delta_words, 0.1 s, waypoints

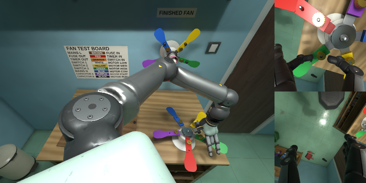R 537 331 -121, 0 100 0, -44 0 90, 126, tips 0 -75 145, 23 74 147, 0 74 147, -23 74 147. L 368 663 336, 2 100 -2, -25 3 97, 35, tips 0 27 129, 23 -100 131, 0 -25 131, -23 -100 132. Base. Head 64 42. Camera 784, 0 67 74, 100 0 0

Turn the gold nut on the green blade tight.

R right 0 tipaway 0 L right 1 up 1 ccw 25 open 1t500500500i500498498m500499500r500498498 B500500500 E498500
